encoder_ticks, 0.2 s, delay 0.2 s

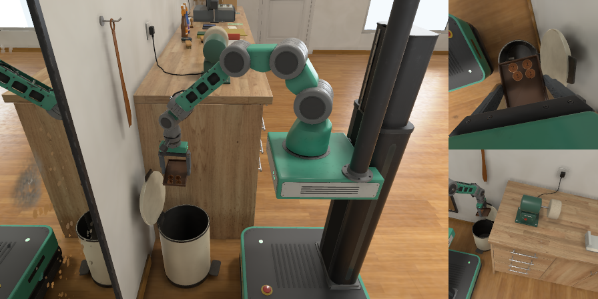R joints 18 36 46 58 4 39 -106, 551 -182 636, 0 -5 -100, 100 -9 0, 100. Torso joints 458. Camera 343 914 1432, 0 -85 -53, -100 0 1
2257,2463,2567,2706,2091,2494,845,100,458

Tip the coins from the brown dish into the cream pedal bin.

2179,2456,2606,2735,2216,2371,693,90,458
